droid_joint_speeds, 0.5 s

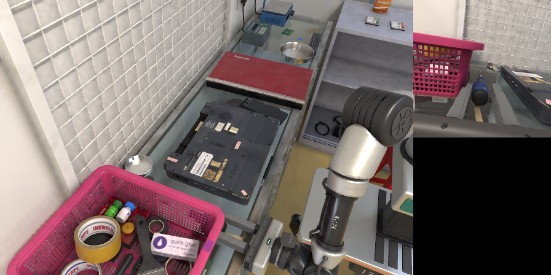R joints -47 68 21 97 -122 93 -24, 509 410 18, 99 -9 -9, -9 -100 0, 39. Torso joints 261. Camera 364 818 724, 27 -67 -69, -91 -41 3

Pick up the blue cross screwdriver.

[0.05, -0.11, 0.04, 0.12, 0.00, 0.02, 0.00, 1.00, 0.000]
